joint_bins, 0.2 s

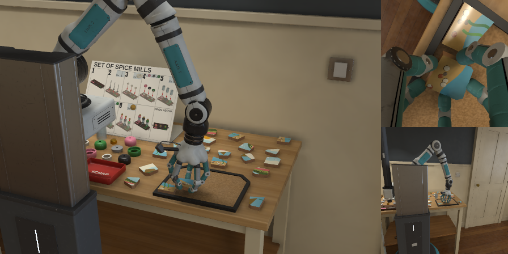R joints 81 34 124 -1 31 -57, 114 -374 48, -3 15 -99, 92 -39 -9, 48, tips 0 -26 146, 34 -11 146, 22 29 146, -19 27 146, -32 -10 146. Torso joints 783. Base. Camera -1044 -851 781, 85 34 -40, 37 -93 -1

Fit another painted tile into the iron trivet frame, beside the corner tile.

128 129 128 128 128 129 53 128 128 128 128 128 128 128 128 128 128 128 128 128 128 128 128 128 128 128
